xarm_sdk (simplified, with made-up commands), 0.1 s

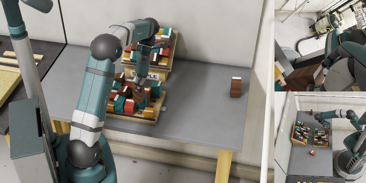R 327 326 181, -26 8 -96, -34 -94 1, 22, tips 16 21 124, 15 71 125, 7 45 63. Base. Camera 52 -913 1270, 16 73 -66, 97 -25 -4
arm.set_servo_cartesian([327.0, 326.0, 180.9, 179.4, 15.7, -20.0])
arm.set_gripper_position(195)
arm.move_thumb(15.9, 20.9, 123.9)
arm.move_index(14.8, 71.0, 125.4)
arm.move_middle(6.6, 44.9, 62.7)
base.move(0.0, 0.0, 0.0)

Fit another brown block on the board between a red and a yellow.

arm.set_servo_cartesian([327.4, 326.1, 176.8, 179.3, 16.3, -19.8])
arm.set_gripper_position(64)
arm.move_thumb(16.7, 35.9, 120.4)
arm.move_index(17.3, 56.1, 121.8)
arm.move_middle(6.6, 44.1, 63.5)
